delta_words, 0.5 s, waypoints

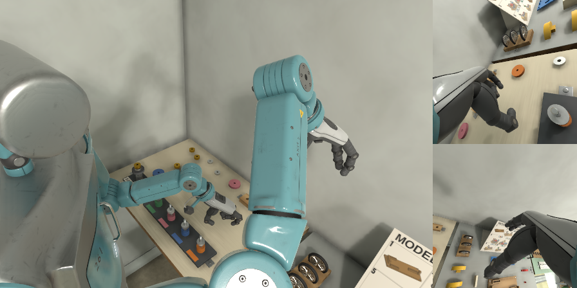R 201 375 440, 0 100 0, 98 0 22, 96, tips 15 -12 123, 21 106 124, 4 106 125. L 45 808 655, -1 100 0, -100 -1 0, 35, tips 15 -12 111, 15 -81 112, 6 -44 74. Base. Camera 1670, 2 59 81, 100 -3 0

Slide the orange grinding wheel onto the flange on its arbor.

R right 0 L right 91 down 34 near 51 cw 4t500500500i500500500m500500500 B500500500
